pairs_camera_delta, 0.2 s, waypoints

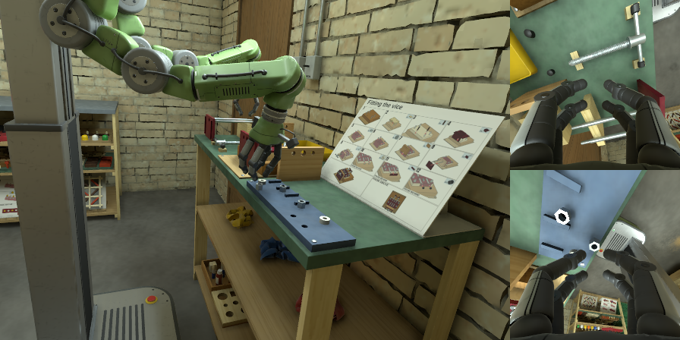R 3 3 820, -27 85 45, -67 16 -72, 24, tips 18 -20 147, 18 20 147, -18 20 147, -18 -20 146. L -40 -253 1357, -8 95 29, -100 -7 -4, 24, tips 18 20 147, 18 -20 147, -18 -20 147, -18 20 146. Base. Camera 1153, 8 -95 -29

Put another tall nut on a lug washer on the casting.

R: position x=+0 y=+0 z=+0 rotation rx=-0.2 ry=+0.1 rz=+0.0 grip=-1 thumb thumb_x=+0 thumb_y=+0 thumb_z=+0 index index_x=+0 index_y=+0 index_z=+0 middle middle_x=+0 middle_y=-1 middle_z=+0 ring ring_x=+0 ring_y=+0 ring_z=+0 | L: position x=+0 y=+0 z=+0 grip=+1 index index_x=+0 index_y=+0 index_z=+0 middle middle_x=+0 middle_y=+0 middle_z=+0 ring ring_x=+0 ring_y=+0 ring_z=+0 | base forward=+0 left=+0 turn_left=+0.0
